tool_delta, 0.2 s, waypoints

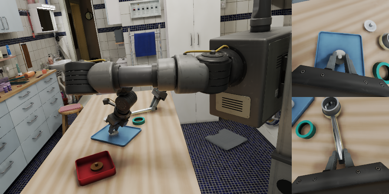R -13 488 1153, -51 85 -15, -28 0 96, 21. L -206 477 904, -44 82 36, 63 0 78, 25. Base. Camera 506, -4 34 94, 99 10 0

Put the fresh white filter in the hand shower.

R500500500500500500494 L499501500500500500484 B500500500
